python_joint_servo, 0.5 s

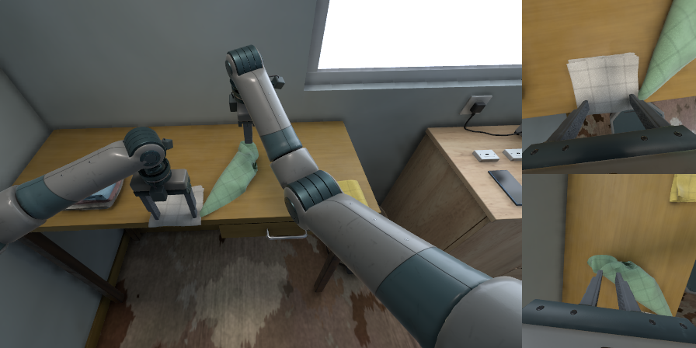R joints 54 -14 -18 67 2 -111 -66, 757 6 962, 22 0 -98, -98 0 -22, 30. L joints 53 41 -64 110 64 -98 61, 544 224 855, 0 0 -100, 1 -100 0, 96. Torso joints 766. Base. Head -3 49. Camera 134 -2 1488, 66 -3 -75, -5 -100 0
right.servo_j([0.948, -0.247, -0.320, 1.173, 0.036, -1.934, -1.159])
right.gripper.move(0.030)
left.servo_j([0.918, 0.721, -1.126, 1.917, 1.114, -1.706, 1.061])
left.gripper.move(0.096)
torso.move(0.766)
base.move(0.000, 0.000, 0.000)
head.move(-0.050, 0.851)

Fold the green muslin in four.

right.servo_j([0.950, -0.247, -0.320, 1.168, 0.037, -1.931, -1.160])
left.servo_j([0.892, 0.743, -1.127, 1.991, 1.106, -1.715, 1.107])
base.move(0.021, 0.000, 0.002)
